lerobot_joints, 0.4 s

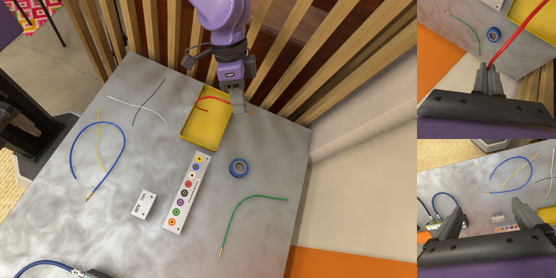R joints 143 40 60 115 98 100 -149, 404 -130 275, 0 0 -100, 0 100 0, 94. L joints 132 7 14 62 12 -46 26, 733 172 243, 50 -26 -82, -13 92 -38, 4. Torso joints 703. Camera 702 -126 683, -1 40 -92, 91 39 16
{"right_j1.pos": 143.4, "right_j2.pos": 40.0, "right_j3.pos": 60.2, "right_j4.pos": 114.8, "right_j5.pos": 98.0, "right_j6.pos": 100.0, "right_j7.pos": -149.2, "right_grip.pos": 100, "left_j1.pos": 131.7, "left_j2.pos": 6.9, "left_j3.pos": 14.4, "left_j4.pos": 62.3, "left_j5.pos": 11.8, "left_j6.pos": -46.0, "left_j7.pos": 26.0, "left_grip.pos": 5, "t1.pos": 703.3}

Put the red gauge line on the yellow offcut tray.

{"right_j1.pos": 143.5, "right_j2.pos": 40.1, "right_j3.pos": 60.1, "right_j4.pos": 114.9, "right_j5.pos": 98.0, "right_j6.pos": 100.0, "right_j7.pos": -149.3, "right_grip.pos": 100, "left_j1.pos": 133.4, "left_j2.pos": 9.3, "left_j3.pos": 14.0, "left_j4.pos": 66.1, "left_j5.pos": 5.9, "left_j6.pos": -38.9, "left_j7.pos": 14.1, "left_grip.pos": 0, "t1.pos": 703.3}
